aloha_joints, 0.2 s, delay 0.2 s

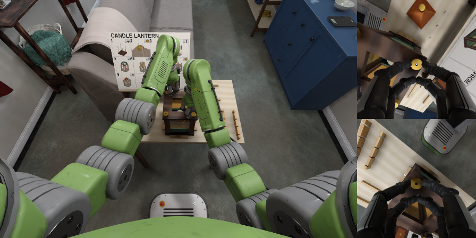R joints -17 0 53 62 114 155 5, 511 -62 1010, 0 0 -100, -60 80 0, 19, tips 19 -17 146, 18 18 146, -18 6 142, -18 -6 142. L joints -16 37 33 30 136 125 -3, 639 40 1012, 0 0 -100, 90 43 0, 19, tips 19 17 146, 18 -18 146, -18 -7 142, -18 6 142. Torso joints 817. Base. Camera 102 1 1647, 50 0 -87, 0 -100 0
[-0.280, 0.645, 0.577, 0.530, 2.371, 2.181, -0.044, 0.15, 0.019, 0.017, 0.146, 0.018, -0.018, 0.146, -0.018, -0.007, 0.142, -0.018, 0.006, 0.142, -0.303, 0.006, 0.929, 1.081, 1.991, 2.704, 0.080, 0.15, 0.019, -0.017, 0.146, 0.018, 0.018, 0.146, -0.018, 0.006, 0.142, -0.018, -0.006, 0.142, 0.817, 0.000, 0.000, 0.000]

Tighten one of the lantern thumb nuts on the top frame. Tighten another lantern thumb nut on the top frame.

[-0.291, 0.517, 0.783, 0.448, 2.379, 2.168, -0.956, 0.04, 0.018, 0.006, 0.141, 0.018, -0.002, 0.140, -0.018, -0.003, 0.141, -0.018, 0.002, 0.140, -0.269, 0.068, 0.768, 1.232, 1.825, 2.883, 0.814, 0.03, 0.019, -0.006, 0.142, 0.018, 0.001, 0.140, -0.018, 0.001, 0.140, -0.018, -0.001, 0.140, 0.817, 0.000, 0.000, 0.000]
